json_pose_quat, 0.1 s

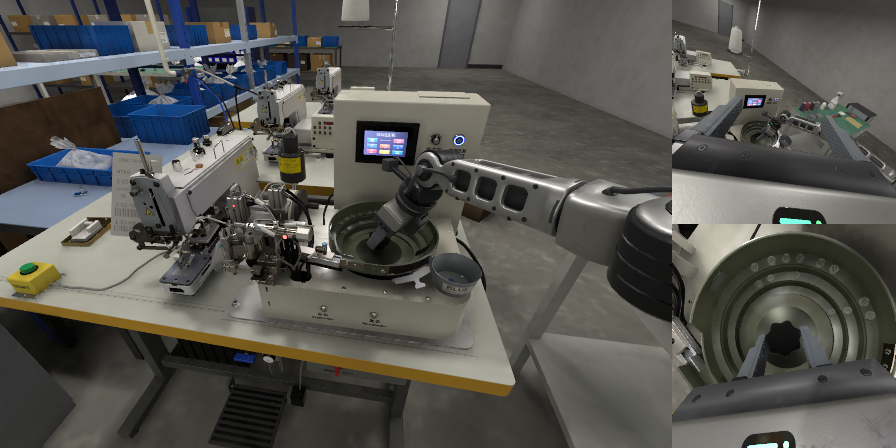R 646 -1 887, 28 38 -88, 81 -59 0, 44. L 330 207 1326, 81 -58 -7, -57 -81 10, 110. Camera 127 13 1262, 82 13 -56, 16 -99 0
{"right": {"position": [0.646, -0.001, 0.887], "rotation": [0.109, -0.866, -0.439, -0.214], "gripper": 0.044}, "left": {"position": [0.330, 0.207, 1.326], "rotation": [0.241, 0.708, -0.188, 0.637], "gripper": 0.110}}

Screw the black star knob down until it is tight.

{"right": {"position": [0.647, 0.001, 0.887], "rotation": [0.071, -0.925, -0.291, -0.233], "gripper": 0.034}, "left": {"position": [0.331, 0.208, 1.326]}}
